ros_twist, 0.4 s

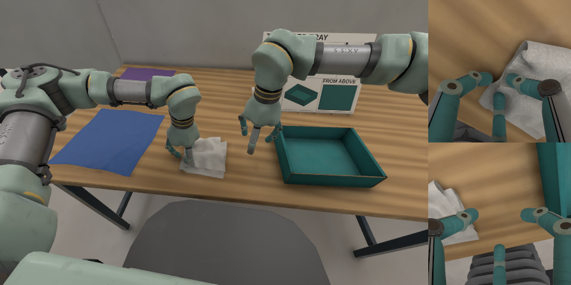R 456 -58 900, 0 0 -100, -70 -71 0, 66, tips 0 -41 147, 35 20 146, -36 21 147. L 429 162 818, -1 10 -99, 92 -40 -5, 23, tips 0 18 146, 17 -10 147, -18 -11 147. Base. Head 9 49. Camera 103 12 1277, 65 10 -75, 15 -99 0

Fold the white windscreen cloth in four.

right_twist: {linear: {x: 0.000, y: 0.000, z: 0.000}, angular: {x: 0.00, y: 0.00, z: 0.00}}
right_gripper: {position: 0.066}
right_thumb: {thumb_x: 0.000, thumb_y: 0.000, thumb_z: 0.000}
right_index: {index_x: 0.000, index_y: 0.000, index_z: 0.000}
right_middle: {middle_x: 0.000, middle_y: 0.000, middle_z: 0.000}
left_twist: {linear: {x: 0.015, y: -0.008, z: -0.003}, angular: {x: 0.00, y: 0.00, z: 0.00}}
left_gripper: {position: 0.001}
left_thumb: {thumb_x: 0.000, thumb_y: -0.013, thumb_z: 0.000}
left_index: {index_x: -0.011, index_y: 0.007, index_z: 0.000}
left_middle: {middle_x: 0.008, middle_y: 0.006, middle_z: 0.001}
cmd_vel: {linear: {x: 0.000, y: 0.000}, angular: {z: 0.000}}
head: {pan: 0.00, tilt: 0.00}
